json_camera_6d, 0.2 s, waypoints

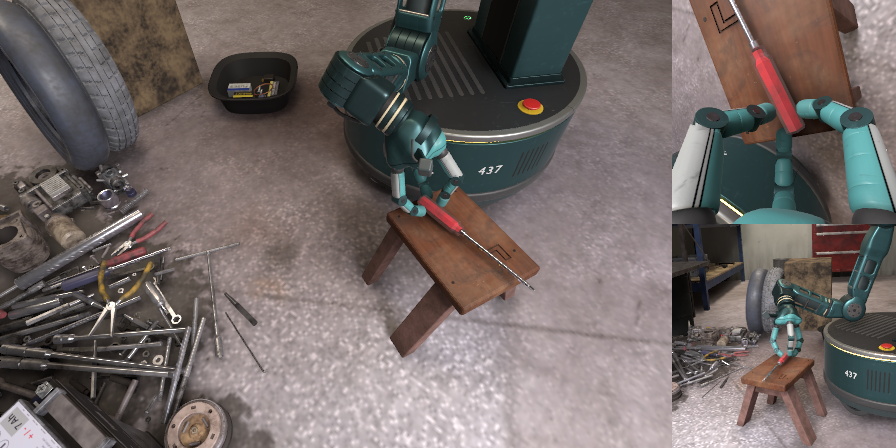R 160 -40 656, 38 74 56, -83 0 56, 25, tips 0 -18 149, 20 12 151, -19 11 150. Camera 719, -4 -62 -79
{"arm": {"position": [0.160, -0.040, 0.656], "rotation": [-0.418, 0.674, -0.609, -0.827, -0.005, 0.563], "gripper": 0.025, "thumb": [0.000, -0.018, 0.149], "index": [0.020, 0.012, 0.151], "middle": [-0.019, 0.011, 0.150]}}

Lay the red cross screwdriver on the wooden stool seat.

{"arm": {"position": [0.160, -0.040, 0.656], "rotation": [-0.420, 0.672, -0.610, -0.826, -0.004, 0.564], "gripper": 0.023, "thumb": [0.000, -0.019, 0.149], "index": [0.021, 0.012, 0.151], "middle": [-0.020, 0.011, 0.150]}}
